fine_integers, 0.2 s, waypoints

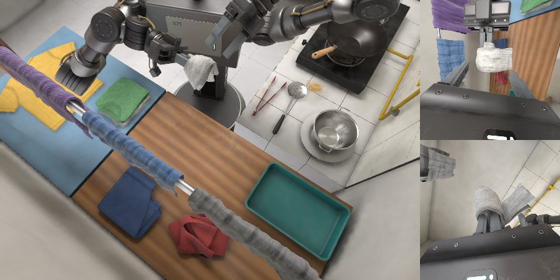R 435 94 1211, 39 92 0, -70 30 -65, 4. L 386 145 1245, 61 -54 -58, -45 37 -81, 90. Base. Camera 841 224 1751, -37 -9 -93, -22 98 -1
43492,9438,121105,-12727,9380,3673,393,38594,14511,124500,-10491,22783,-11842,8963,0,0,0

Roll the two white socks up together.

43548,9359,121137,-12729,9370,3664,15,40010,13823,125409,-13377,21754,-9565,8963,-23,0,-2
